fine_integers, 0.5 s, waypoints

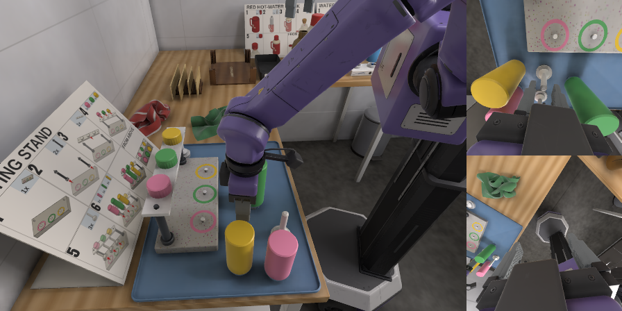R 394 -117 380, 0 0 -100, -41 -91 0, 94. L 401 434 108, 0 0 -100, 19 -98 0, 34. Camera 317 741 529, 25 -71 -66, -95 -32 -1
39409,-11717,38008,-30708,6499,-30,9400,40129,43399,10793,31261,2973,40,3383

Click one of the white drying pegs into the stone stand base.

39431,-11714,38000,-30710,6498,-24,9400,40068,43441,8220,31261,2975,74,3383
